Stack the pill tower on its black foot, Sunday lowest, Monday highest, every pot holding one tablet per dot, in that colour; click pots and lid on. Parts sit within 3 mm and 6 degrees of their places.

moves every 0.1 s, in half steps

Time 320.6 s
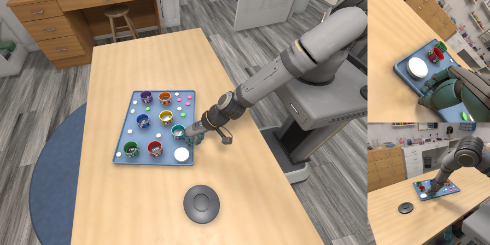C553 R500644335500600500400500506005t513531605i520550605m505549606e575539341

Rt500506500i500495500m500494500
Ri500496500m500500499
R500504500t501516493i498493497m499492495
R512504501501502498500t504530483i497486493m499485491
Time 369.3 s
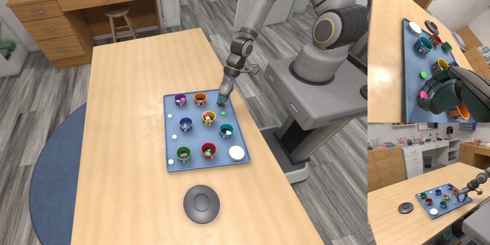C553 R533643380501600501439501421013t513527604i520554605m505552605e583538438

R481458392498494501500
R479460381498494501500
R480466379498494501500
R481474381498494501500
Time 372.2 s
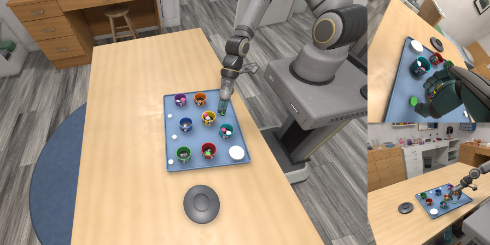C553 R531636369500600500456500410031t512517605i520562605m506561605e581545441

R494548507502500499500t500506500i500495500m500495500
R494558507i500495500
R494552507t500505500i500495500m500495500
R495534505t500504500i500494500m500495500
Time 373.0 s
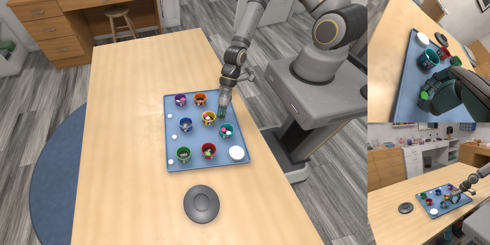C553 R531645369501600501456501410015t513526604i520554605m506554605e574546439

R496504507
hold
hold
R497504505
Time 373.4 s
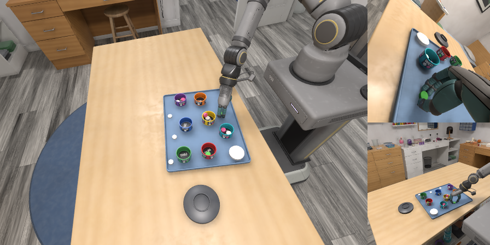C553 R531645369500600500456501410014t513526604i520553605m506553604e575547439

R497502505
hold
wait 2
R495478503
R490454497
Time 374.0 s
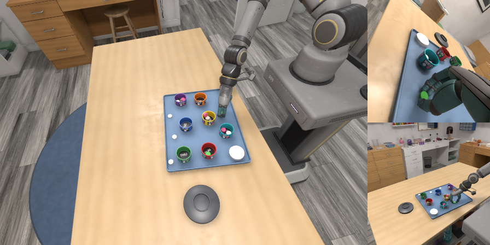C553 R531643369501600501456501410014t513526604i520553605m506553604e575546439

R472434474500498500500
R450432446500494500500
R430448420498488499500
R416466402498482499500
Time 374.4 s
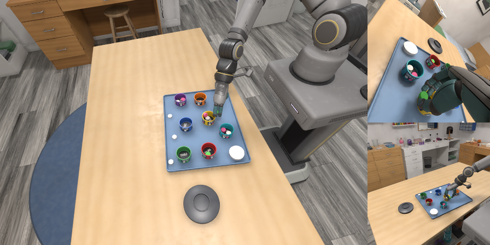C553 R524634360501600501459501409014t513526604i520553605m506553604e573544437

R410486392498480499500
R407496389498480501500
R408504387499480502500
R408508387499480502500
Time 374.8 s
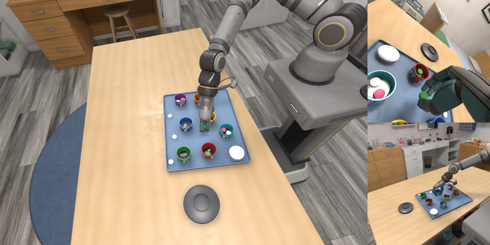C553 R510633343501600501470501405014t513526604i520553605m506553604e558552427

R407510389499478502500
R410514394498480501500
R424520410498484501500e447554410
R442524431e463542426
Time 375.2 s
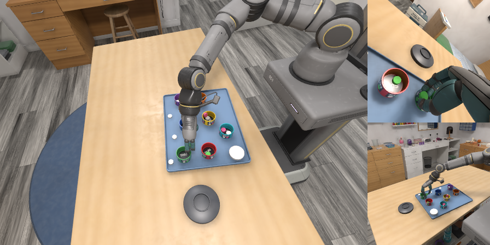C553 R498634328501600500479500402014t513526604i520553605m506553604e546563412

R463520459e480520451
R478514480e491502473
Re497494489
hold
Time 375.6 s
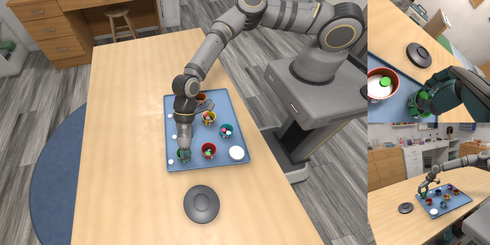C553 R494636323500600500481500402014t513526604i520553605m506553604e543567406

hold
hold
R493504502t500501500
R493504504
Rt500499500i500501500m500501500
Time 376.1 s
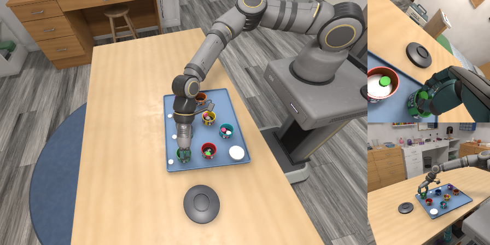C553 R494636323500600500481500402014t513526604i520553605m506553604e543567406

R491502502t500498500i500502500m500502500
R482500497501498498500t500498500i500503500m500503500
R471496492501492498500t500496500i500505500m500504500
R457494489500482500500t500495500i500505500m500504500
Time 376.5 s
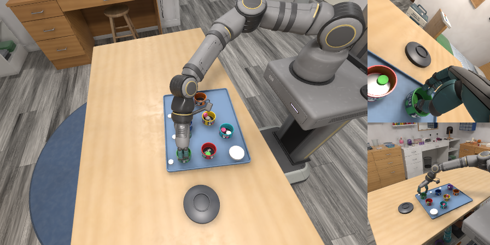C553 R493636322500600500482500402018t513524604i520555605m506555604e543569405

R448492486500472500500
R446494484500464500500m500502501
R446498484500462500500t500498501
R450506485500472500500
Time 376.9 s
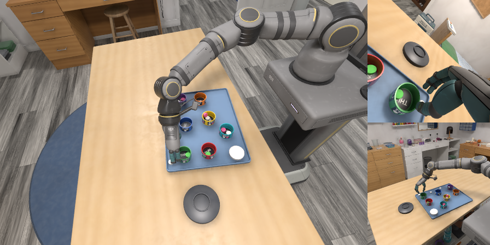C553 R485634320500600500499500400026t512520604i520559605m506559605e541575394

R456512486499482502500
R467514491
hold
hold
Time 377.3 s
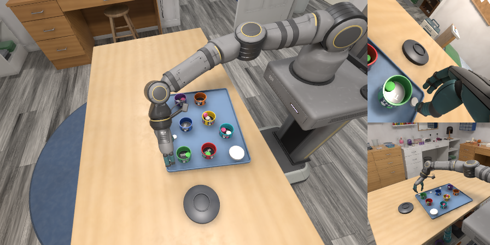C553 R480636318500600500507500400028t512519605i520559605m506559605e541578383

hold
hold
hold
R489526501502504499500t500507500i500495500m500495500
R489550503502508499500
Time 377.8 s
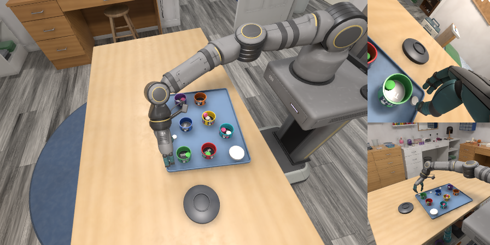C553 R480636318500600500507500400025t512520605i520558605m506558605e541579382

R489560503502508499500t500506500i500495500m500494500
R491556502i500499500m500499500
R492540500t500504499i500498500m500498499
Rt500501500i500498500m500498500
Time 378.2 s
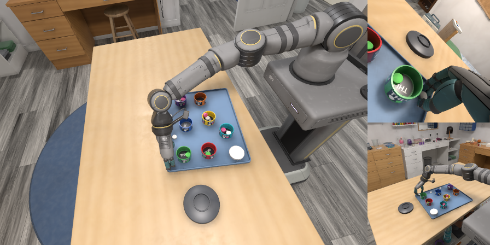C553 R480645319500600501503501400014t513527605i520554605m506553605e541582381

Rt500503499i500499500m500498500
Rt500503499
Rt500504499i500499500m500498499
hold
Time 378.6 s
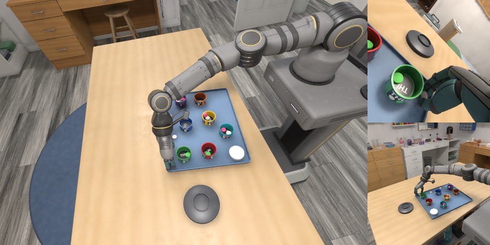C553 R480645319500600501503501400013t513527604i520553605m506553605e541583381

hold
R492488500
R495466503
R500442506500506500500
R510434511500512500500e494446579
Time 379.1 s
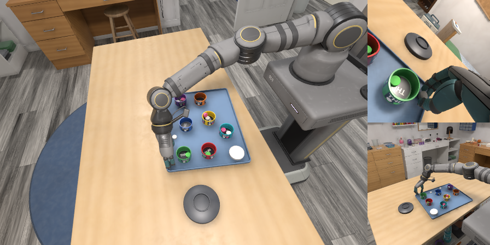C553 R480641319500600501503501400012t513527604i520553606m506552605e541580384

R519450515500524500500
R524472519498532499500
R526494519498538499500
R524508519499538498500
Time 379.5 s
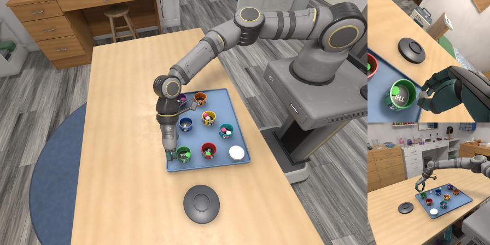C553 R484634321500600501487501401012t513527604i520553606m506552605e541573397

R523514516499530498500
R521516516499522498500
hold
R506508508498506499500
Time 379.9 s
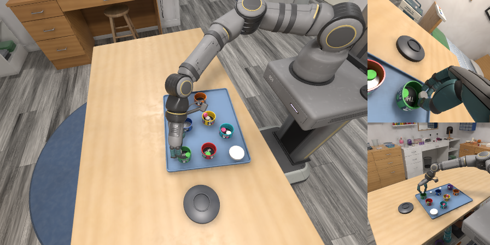C553 R488636324501600501473501404012t513527604i520553606m506552605e542568404

hold
hold
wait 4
R494502498
hold
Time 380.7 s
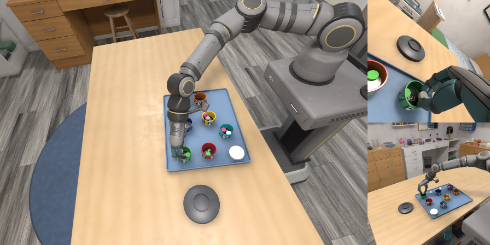C553 R488636324500600500472500404012t513527604i520553606m506552605e543568405

hold
hold
R496506499t500502500
Rt500501500m500499500
R496508499t500499500i500501500m500501500
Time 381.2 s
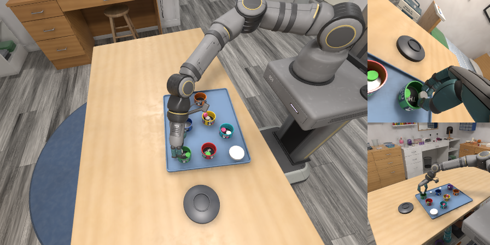C553 R488636324500600500472500404013t513527605i520553605m506552605e543568405

R495504503t500499500i500502500m500502500
R489496518t500498500i500503500m500502500
R483490541t500497500i500503500m500503500
R473492572t500493500i500506500m500506500
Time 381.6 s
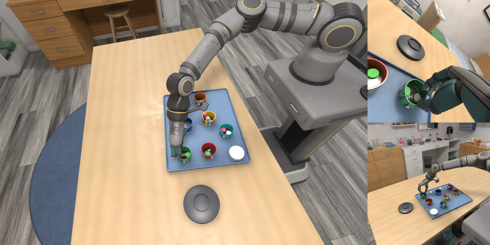C553 R487636326500600500473500404017t513525605i520556605m506555605e543568406

R465500594t500492500i500506500m500507500
R465506596
R471508581
R480508553
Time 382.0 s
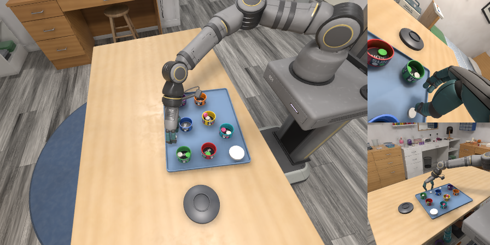C553 R484635338500600500472500404030t512518605i520561606m506561605e545570412

R487506528
hold
hold
hold
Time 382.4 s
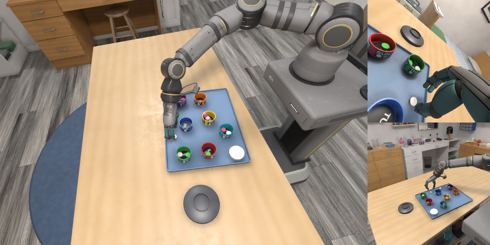C553 R482636343500600500472500404031t512517605i520562606m506562605e546570414

hold
R495526503502502501500t500506500i500494500m500495500
R495548503
R495560503t500506500i500494500m500495500
R493556502t500505500i500494500m500495500
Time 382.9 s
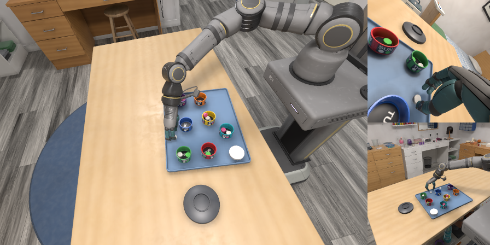C553 R482641343500600501472501404021t512523605i520556606m506557605e545572413

R494540500t500504500m500495500
Rt500503499i500497499m500498499
Rt500502500i500499500m500498500
hold
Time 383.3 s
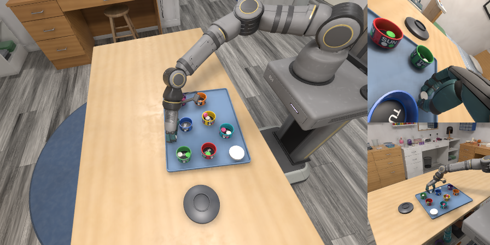C553 R482645343500600501472501404014t513526604i520552605m506553605e545575412

Rt500503500i499498500m500499500
Rt500503499
Rt500504499i500497499m500498499
hold
R495504503t501502500i500498500
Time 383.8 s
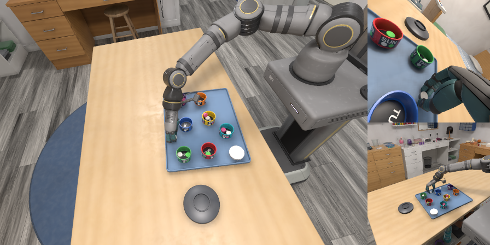C553 R482645343500600501472501404012t512526605i520551605m506552605e545575412

R495488503m500499500e504480509
R497468503e507468514
R509444513500498500500t500502499e515456531
R524432525500496500500i500499499
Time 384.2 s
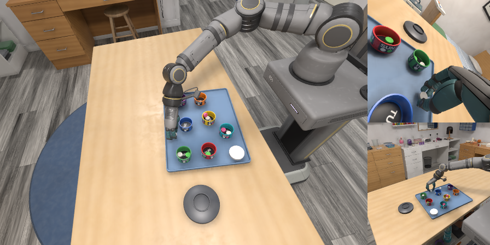C553 R482641343500600501472501404013t513526605i520551606m506552605e546572414

R544450545500492500500
R558478556498490499500
R558502554
R548512546499494498500t500504499i499498500
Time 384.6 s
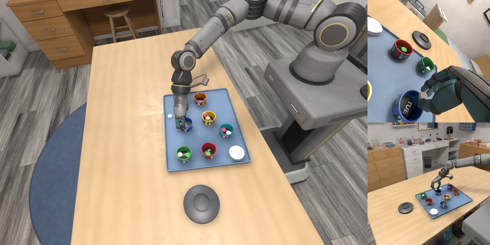C553 R492635352500600500476500403013t512526604i520551605m506552605e551567424

R530512528t501505499
hold
R502506507
Rt500503500
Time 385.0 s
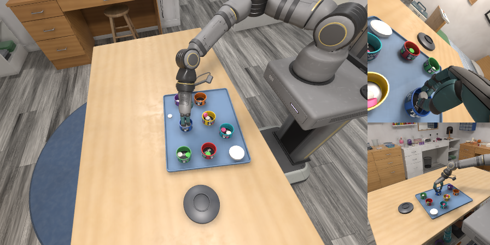C553 R495636354500600500477500403012t513527604i520551606m506552605e554567428

Rt500502500i500498499
hold
Rt500502500
R493504502t500501500i500499500m500499500
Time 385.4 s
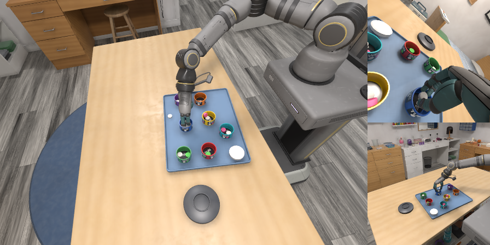C553 R495636354500600500477500403013t512526605i520551605m506552605e554567428

R493506504t500500499i500501501m500501500
Rt500499499i500502500m500502500
R493504504t500498500i500503500m500503500
R482498512t500497500i500503500m500503500
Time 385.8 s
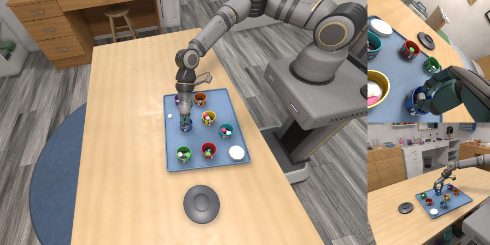C553 R495636355501600500477500403016t512525604i520553606m506554605e554567428

R470492521500498500500t500494500i500507500m500506500
R450492534499488502500t500493500i500508500m500507500
R436496547500478500500
R426502555500470500500
